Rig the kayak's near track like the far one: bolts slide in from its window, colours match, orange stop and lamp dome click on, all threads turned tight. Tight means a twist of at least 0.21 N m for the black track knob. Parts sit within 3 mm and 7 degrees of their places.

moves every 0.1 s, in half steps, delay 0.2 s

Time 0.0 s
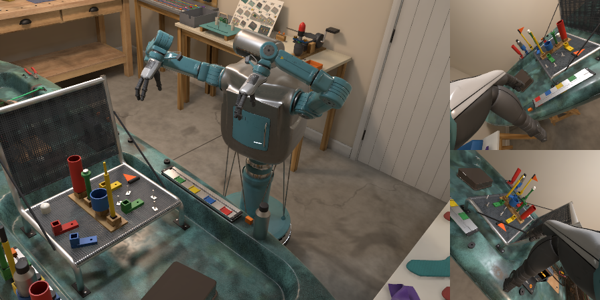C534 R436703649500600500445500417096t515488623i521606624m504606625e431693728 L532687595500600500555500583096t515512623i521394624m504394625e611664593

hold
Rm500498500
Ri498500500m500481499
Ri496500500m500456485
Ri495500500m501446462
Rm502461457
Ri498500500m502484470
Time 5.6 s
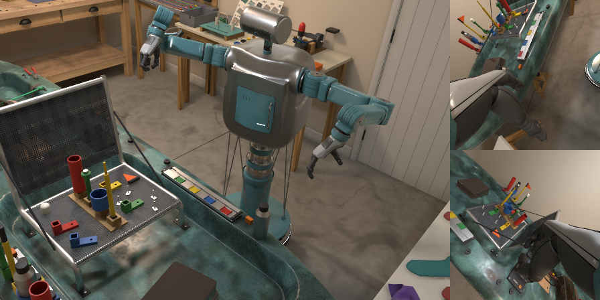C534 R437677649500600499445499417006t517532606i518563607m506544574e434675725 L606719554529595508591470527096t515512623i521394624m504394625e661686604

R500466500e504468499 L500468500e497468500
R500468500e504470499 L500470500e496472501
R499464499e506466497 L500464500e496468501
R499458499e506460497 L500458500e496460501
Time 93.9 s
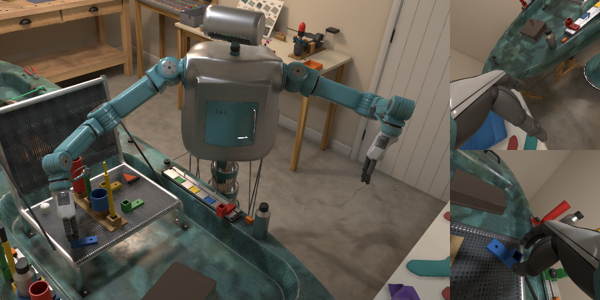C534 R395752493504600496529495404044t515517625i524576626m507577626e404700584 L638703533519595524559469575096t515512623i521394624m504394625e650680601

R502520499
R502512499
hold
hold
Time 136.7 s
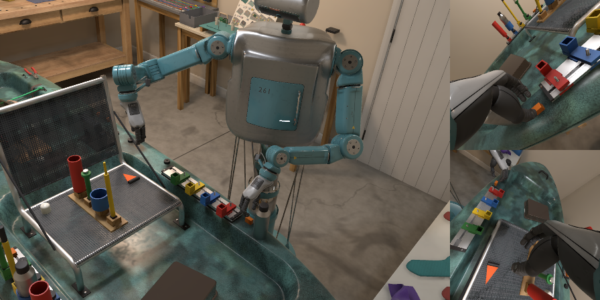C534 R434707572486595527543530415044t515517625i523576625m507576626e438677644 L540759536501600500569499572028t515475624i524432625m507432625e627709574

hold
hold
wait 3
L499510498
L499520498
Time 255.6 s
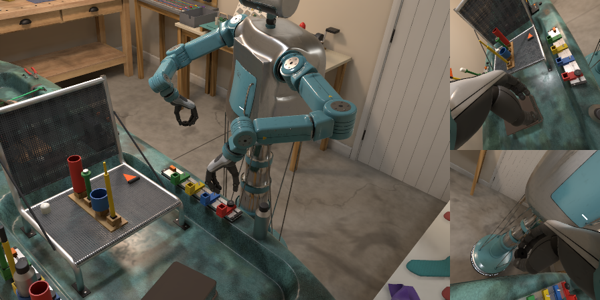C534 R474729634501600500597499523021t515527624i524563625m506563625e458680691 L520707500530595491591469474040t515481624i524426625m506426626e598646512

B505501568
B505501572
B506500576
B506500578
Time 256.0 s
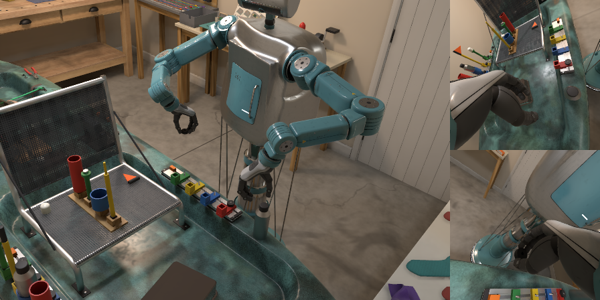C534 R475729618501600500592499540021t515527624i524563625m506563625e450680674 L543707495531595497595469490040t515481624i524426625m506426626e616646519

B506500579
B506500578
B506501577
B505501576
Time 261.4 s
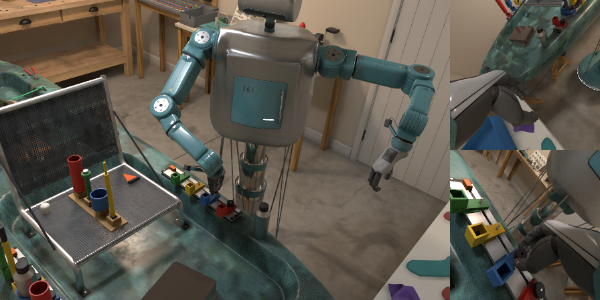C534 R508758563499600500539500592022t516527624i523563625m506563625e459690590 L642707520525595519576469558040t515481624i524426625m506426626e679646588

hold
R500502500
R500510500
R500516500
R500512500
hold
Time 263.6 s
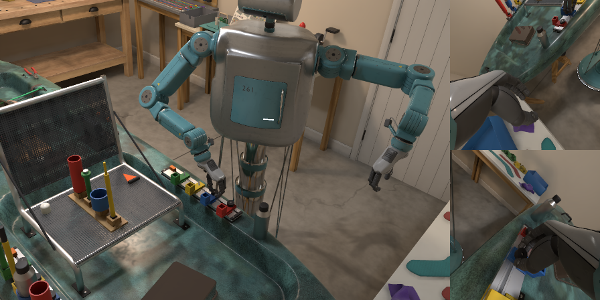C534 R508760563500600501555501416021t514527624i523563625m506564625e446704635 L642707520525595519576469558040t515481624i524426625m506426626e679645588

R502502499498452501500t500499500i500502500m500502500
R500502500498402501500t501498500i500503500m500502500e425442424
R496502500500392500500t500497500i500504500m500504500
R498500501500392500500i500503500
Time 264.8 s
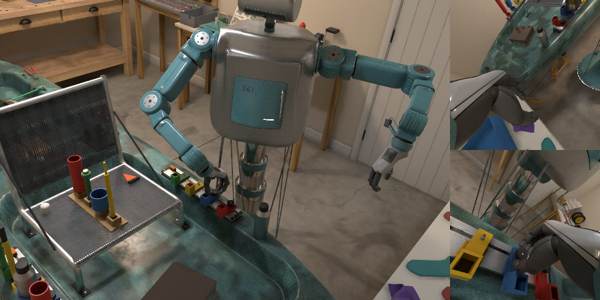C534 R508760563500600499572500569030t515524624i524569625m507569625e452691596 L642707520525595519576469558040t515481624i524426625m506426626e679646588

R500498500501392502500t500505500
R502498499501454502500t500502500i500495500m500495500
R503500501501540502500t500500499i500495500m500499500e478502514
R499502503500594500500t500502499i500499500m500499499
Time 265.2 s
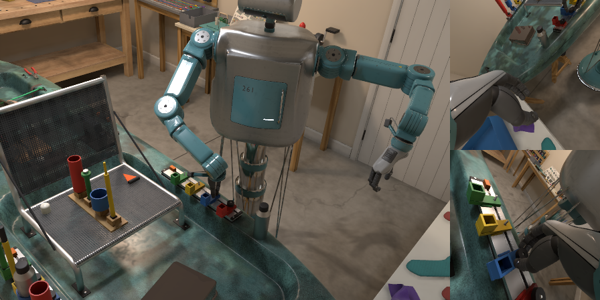C534 R508760563500600500515500599024t515527625i524565625m507566626e462689587 L642707520525595519576469558040t515481624i524426625m506426626e679646588

R498500501500608500500t501509498i500499499m500497498
R500500500500610500500t501514497i499498499m499494498
R502500499500610500500t502514497i499495499m499493498
R502500499500610500500t501512497i499495499
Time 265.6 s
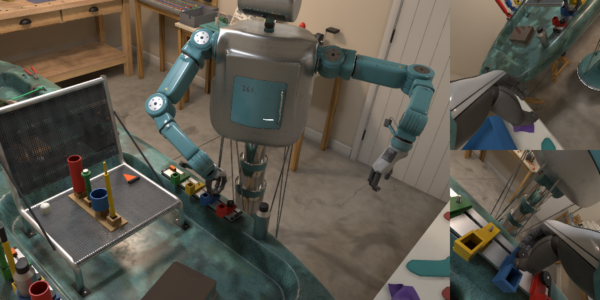C534 R508760563500600500573500569022t515528624i524563625m507566625e454691594 L642707520525595519576469558040t515481624i524426625m506426626e679646588

R502500499499610498500t501508498i500496499m500494498e446502581
R499500498499608498500t500509498
R499500498499606498500t500510497i499496498m500493497e481520585
R500500500500608500500t501512497i499495498m500492497e510544598
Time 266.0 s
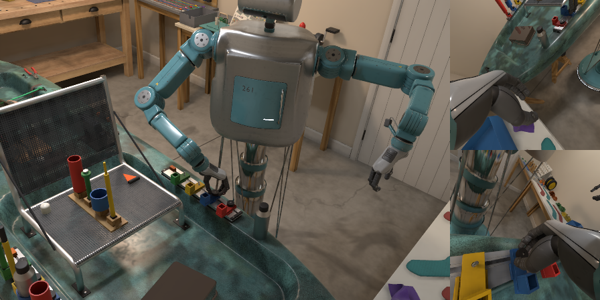C534 R508760563500600500599500485020t515529624i524563625m507566625e439693615 L642707520525595519576469558040t515481624i524426625m506426626e679646588

R500500500500610500500t500510498i499497499m499494498
R501500497500610500500t500505499i500498500m500497499
R501500497500610500500t500499500i500500501m500499500
R497500499498556501500i500501500m500501500
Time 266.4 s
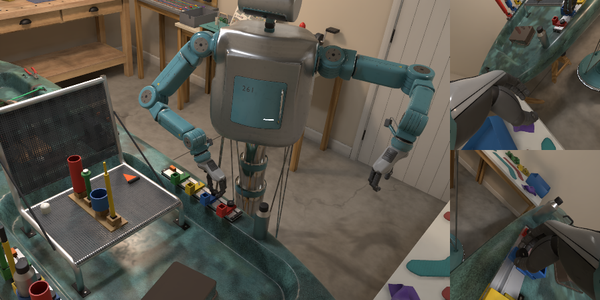C534 R508761563500600501566500425021t515529624i524563625m506565625e442701630 L642707520525595519576469558040t515481624i524426625m506426626e679646588

R500500500499468503500t500499500i500502500m500502500
R500502500501408502500t500498500i500503500m500502500
R497502499502390499500t500497500i500503500m500503500e431434408
R497502499502390499500
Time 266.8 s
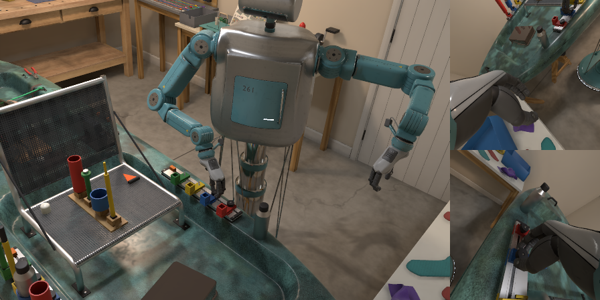C534 R508760563500600500555500417024t515527625i524565625m507567626e449706638 L643707521525595519576469558040t515481624i524426625m506426626e679646588

R500500500500392500500i500502500
R500500500500392500500i500502500
R500500500502390499500
R503498501502388499500i500501500
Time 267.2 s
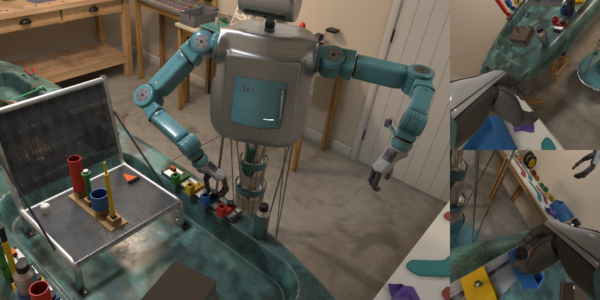C534 R508761563499600499598501481030t515524624i524568625m507570626e439695619 L643707520525595519576469558040t515481624i524426625m506426626e679646588

R503498501502388499500m500499500
R503498501502388499500
R500498500503388501500
R500498500501388502500t500505500i500495500m500494500
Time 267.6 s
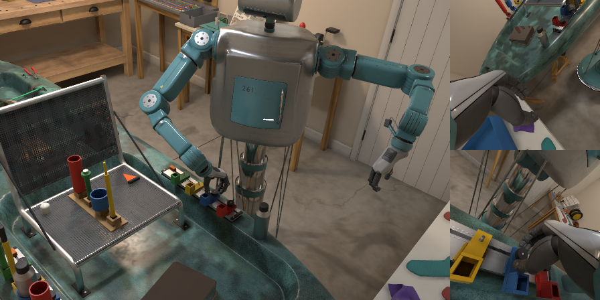C534 R508761563500600499575500566030t515524624i524569625m507569626e451692597 L642707520525595519576469558040t515481624i524426625m506426626e679646588

R500498500501388502500
Rt500505500i500495500m500494500
R503500501501524502500t500500499i500495500m500499500
R500500500500588500500t500503499i500499500m500498499
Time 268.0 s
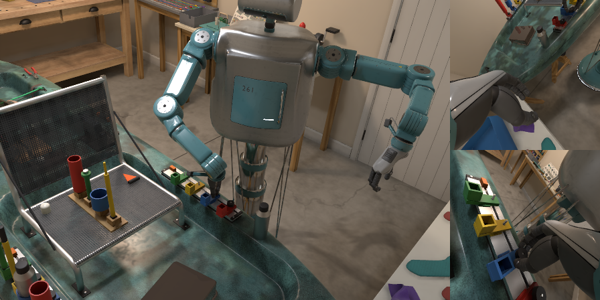C534 R508760563500600500516500599023t515527625i524565626m507564626e463689586 L643707520525595519576469558040t515481624i524426625m506426626e679646588

R498500501502608499500t500509498i499498499m500496498e434512558
R498500501502610499500t502514497i499496498m499493497
R500500500500610500500t503515496i499495498
R500500500500610500500m500493497
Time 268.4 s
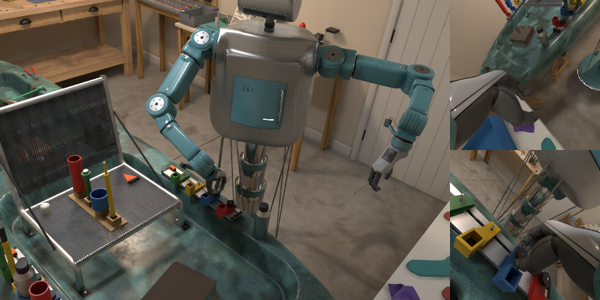C534 R508761563500600500577500564021t514528624i524563625m506564626e451692597 L642707520525595519576469558040t515481624i524426625m506426626e679645588

R500500500500610500500i499494499
R500500500499610498500t502513497m500492497
R502498499499608498500
R503498501499606498500e502536593
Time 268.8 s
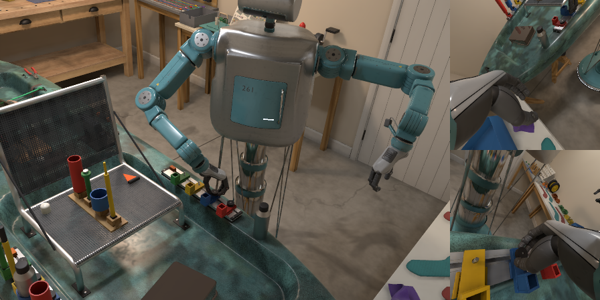C534 R508761563499600501600501499020t515529624i524564625m507564625e442694610 L642707520525595519576469558040t515481624i524426625m506426626e679645588

R503500501499608498500
R502500499498610501500
R502498499498610501500
R499498498498592501500
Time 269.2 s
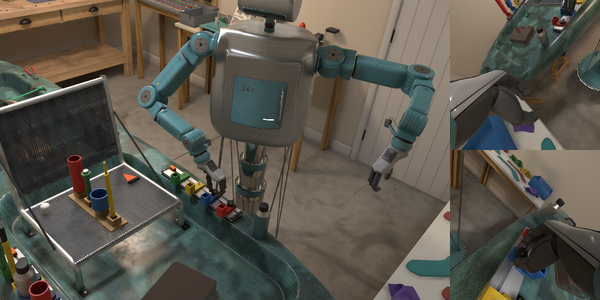C534 R508761563500600501569500428020t515528624i524563626m506564625e442700630 L642707520525595519576469558040t515481624i524426625m506426626e679646588

R497498499498550501500
R500498500500516500500
R500500500
hold
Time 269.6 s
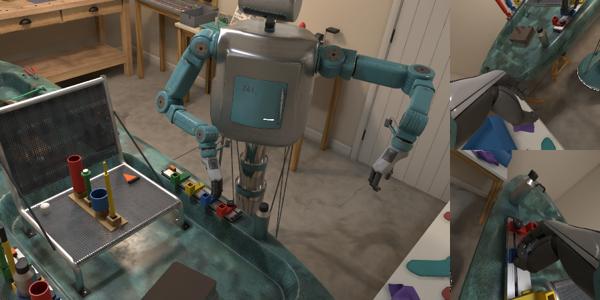C534 R508761563500600500524500403020t515528624i524563626m506564625e456711643 L643707520525595519576469558040t515481624i524426625m506426626e679646588

R500498500501498502500t501508498i499497499m500496499
R500498500501494502500t500501500i500499500m500499500
R502500499500472500500t500499500i500501500m500501500
R503500501500432500500t500499500i500501500m500502500
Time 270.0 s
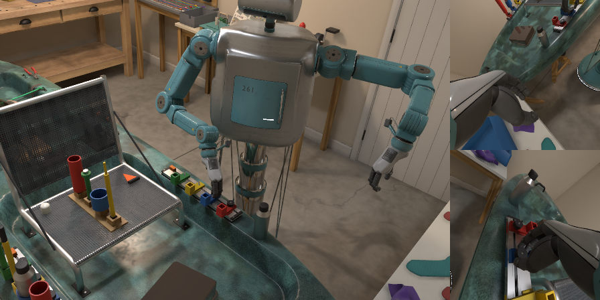C534 R508761563500600500524500403021t516528624i524564626m507564626e457711643 L643707520525595519576469558040t515481624i524426625m506426626e679646588

R501500502500402500500t500498500i500502500
R498500501500392500500t500498500i500503500m500503500e427434410
R497500499502392499500t500496500i500504500m500504500
R498500501502392499500t500498500i500504500
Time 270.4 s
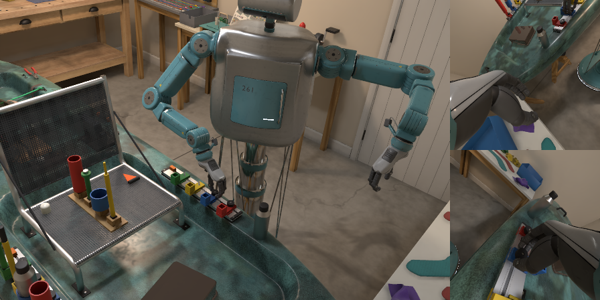C534 R508761563499600500570501429025t516525625i524565626m507566626e445703634 L642707520525595519576469558040t515481624i524426625m506426626e679646588

R498500501502392499500
R500500500501390497500t500501500m500500499
R503498501501388497500
R503498501502390499500
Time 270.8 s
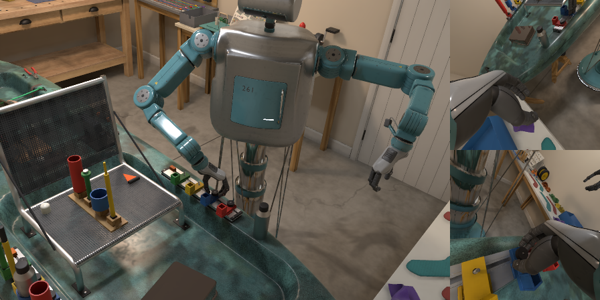C534 R507761563499600499599501511031t516523625i524570626m507570626e442693610 L642707520525595519576469558040t515481624i524426625m506426626e679646588

R503498501503390501500
R501500502503390501500
R500500500501390502500t499506499i499493499m500495500
R500500500501390502500
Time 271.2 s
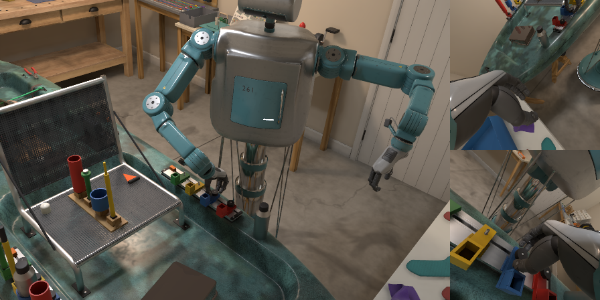C534 R508761563500600500561500580030t516524625i524570626m507569625e455691593 L642707520525595519576469558040t515481624i524426625m506426626e679646588

R500498500501432502500t500505500i500494500m500495500
R503500501500516500500t500499500i500496500m499500500
R501500502500582500500t500503499i500499499m500499499
R499500503500608500500t500509498i499498499m500496499
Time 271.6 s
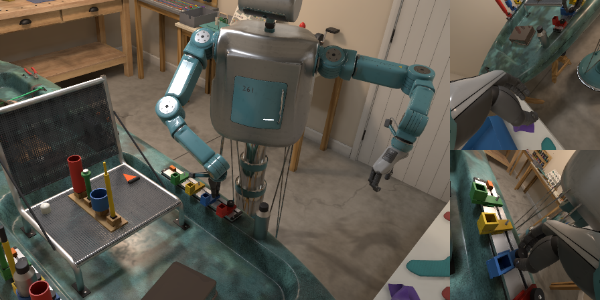C534 R508760563500600500518500598023t516527625i524564626m506565626e463689586 L643707520525595519576469558040t515481624i524426625m506426626e679646588

R500500500500610500500t501515496i499496498m500494498e431512567
R502500499500610500500t501511497
R502500499500610500500t501508498i499497499
R500500500500610500500t501507498m500495498
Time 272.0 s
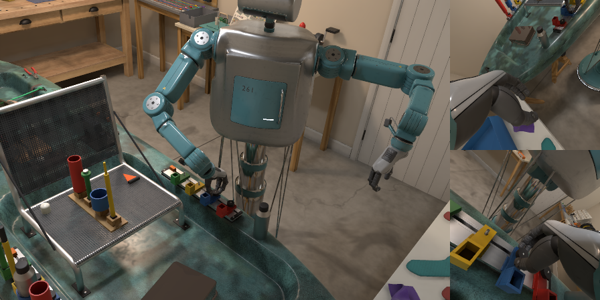C534 R508761563500600500582501558020t515529624i524563625m506565625e451692597 L642707520525595519576469558040t515481624i524426625m506426626e679646588

R499500498499610498500t501509498
R499500498499608498500t501510497i500496499m500494498
R500500500499606498500t501511497e501536591
R502500499500606500500
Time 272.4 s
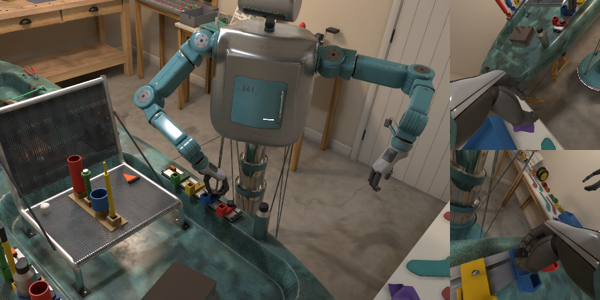C534 R508761563499600500596501471020t516529624i524563625m506565625e439695619 L642707520525595519576469558040t515481624i524426625m506426626e679646588

R499500498500610500500t501506499i499497500m500496499e558564597
R499500498500610500500t500501500i499500500m500499500
R497500499500578500500t500499500i500501500m500501500
R500502500499494503500t500499500i500502500m500502500
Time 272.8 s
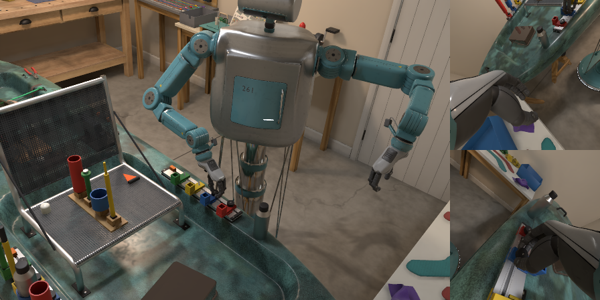C534 R508761563501600500546500411022t516528624i524563625m507566626e450707639 L642707520525595519576469558040t515481624i524426625m506426626e679646588

R500502500499422503500t500498500i500502500
R497502499501394502500i500502500m500502500
R496502500502390499500t500498500e446436402
R498500501502390499500t500499500i500502500
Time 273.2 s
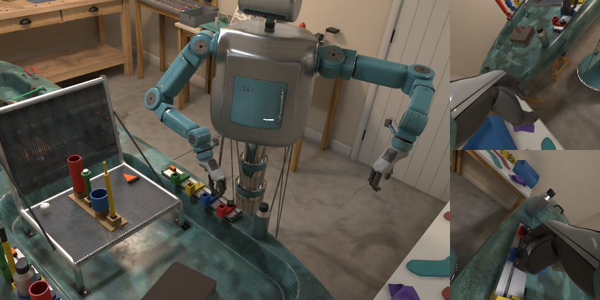C534 R508761563499600500574500432026t516526624i524566625m507568626e442701631 L642707520525595519576469558040t515481624i524426625m506426626e679646588

R500500500502388499500
R500500500502386499500
R502498499502386499500i500501500
R503498501502388499500t500499500i500501500
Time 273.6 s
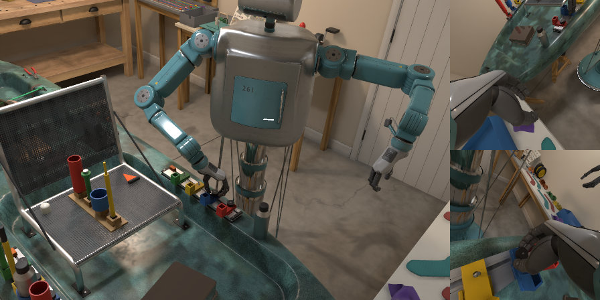C534 R508761563499600499600501507028t515525624i524568625m507569626e442694611 L642707520525595519576469558040t515481624i524426625m506426626e679646588

R503498501502388499500i500501500
R500498500502388499500
R500498500502386499500t500504500i500496500m500495500
R500498500501386502500t499500500m500494500
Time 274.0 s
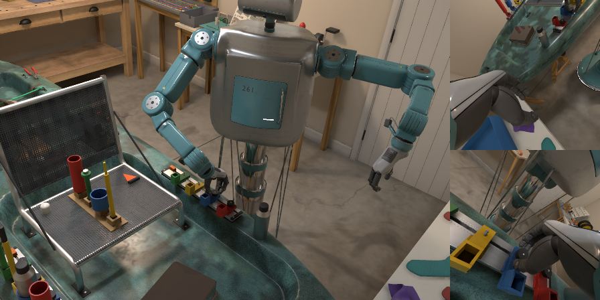C534 R508761563500600499564500577029t516525624i524569625m507569626e454692594 L642707520525595519576469558040t515481624i524426625m506426626e679646588

R500498500501422502500i500495500m500494500
R500498500501506502500i500495500m500499499
R500500500501576502500i500495500
R498500501502606499500i500495500e435514555
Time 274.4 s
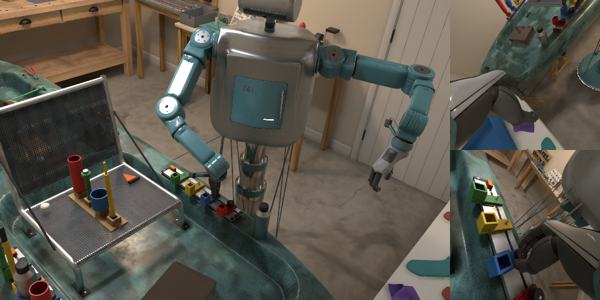C534 R508761563500600500517500599024t515525624i524564625m507564626e463690586 L643707520525595519576469558040t515481624i524426625m506426626e679646588

R500500500501610497500t501504500i499499500m500498500
R502500499500610500500t501509499i499498499m499495499
R501500497500610500500t501513497i499496498m499493498
R499500498499610498500t501510497
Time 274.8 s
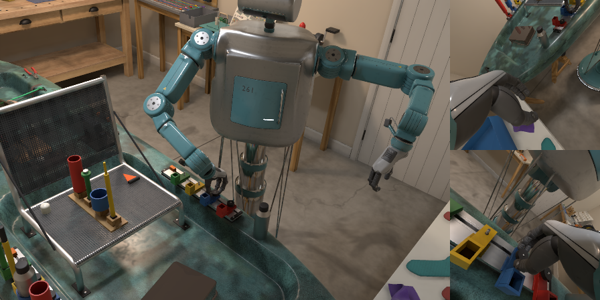C534 R508761563500600500580500559022t515526624i524561626m507564625e452692597 L642707520525595519576469558040t515481624i524426625m506426626e679646588

R499500498499610498500i499495498
R499500498500608500500t500510497m500492497
R499500498500606500500e497528587
R499500498500604500500e525548596
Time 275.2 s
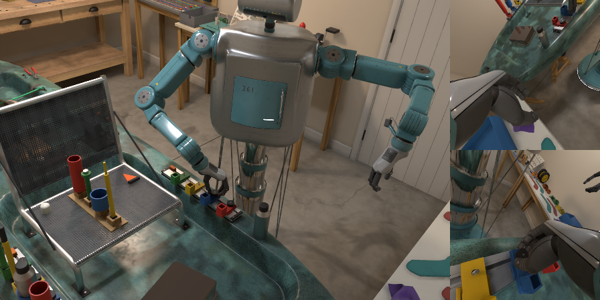C534 R508761563500600501596500473020t515528624i524561625m506564625e439695619 L643707520525595519576469558040t515481624i524426625m506426626e679646588

R497500499498604501500
R497500499498608501500
R496498500501602502500
R494498501501564502500
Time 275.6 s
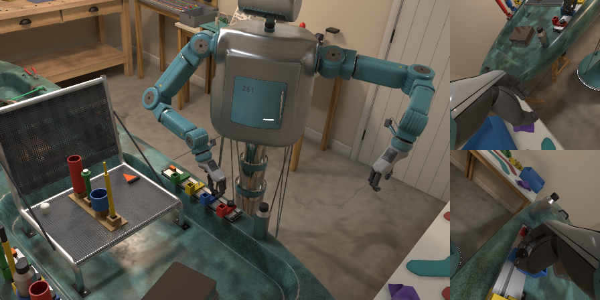C534 R509761563501600500558500419020t515528624i524561625m506565626e445703634 L642707520525595519576469558040t515481624i524426625m506426626e679646588

hold
R494500501499504503500t499509498i499494498
hold
hold
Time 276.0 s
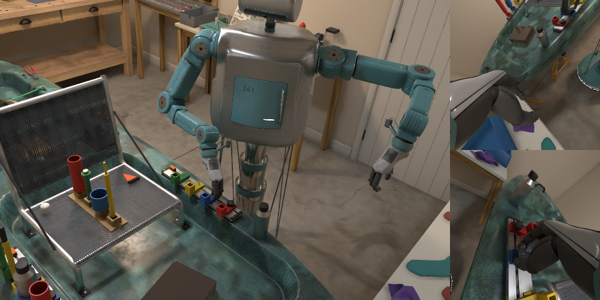C534 R508761562501600500524499403020t516528624i524562625m506564626e458712645 L643707520525595519576469558040t515481624i524426625m506426626e679646588

R496500500502496504500t498506499i499496499m500494498
R496500500502484504500t500502500i500499500m500498500
R496500502501448502500t500499500i500501500m500501500
R498500501503410501500i500501500m500501500
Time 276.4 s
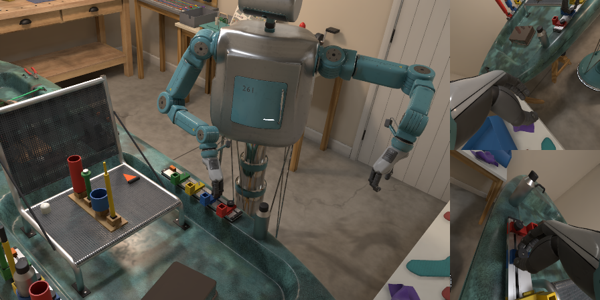C534 R508761562501600499526499403020t516528624i524562625m507565626e458712644 L643707520525595519576469558040t515481624i524426625m506426626e679646588

R498502501503394501500t499498500i500502500m500502500
R498502501503390501500t499498500i500503500m500503500e442438403
R498502501502390499500t500497500i500503500
R498500501502390499500t500498500
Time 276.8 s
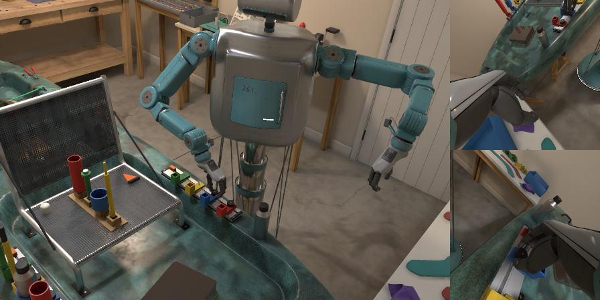C534 R508761563499600500578500437025t516526624i525564625m507567626e443702632 L642707520525595519576469558040t515481624i524426625m506426626e679646588

R500500500500388500500t499500500i500503500m500502500
R502500499502388499500i499503500m500501499
R502500499502388499500
R501498502502388499500
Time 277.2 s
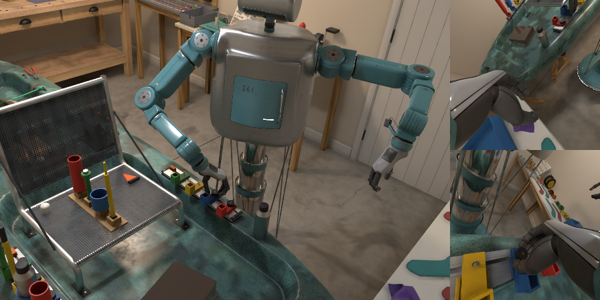C534 R508761563499600499598501522030t515524624i524568625m507570626e444694608 L642707520525595519576469558040t515481624i524426625m506426626e679646588

R501498502502388499500
R500498500501388502500t500503500i500497500m500498500
R500498500501390502500t499500500i500495500m500495500
R500498500501404502500t499500500i500495500
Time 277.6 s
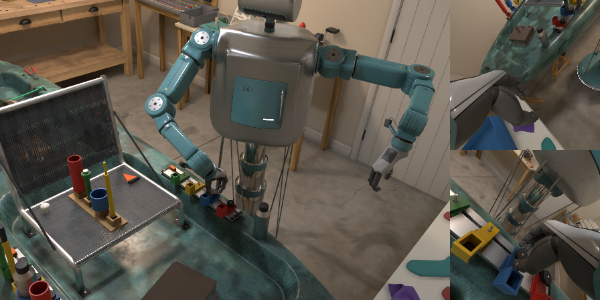C534 R508761563501600499551500586029t516525624i524569625m507569625e457691592 L642707520525595519576469558040t515481624i524426625m506426626e679646588

R500500500501480502500i500495500m500495500
R500500500501562502500i500495500m500495500
R498500501500602500500i500499500m500495500e439514551
R500500500500610500500t501504499i500499499m500499499
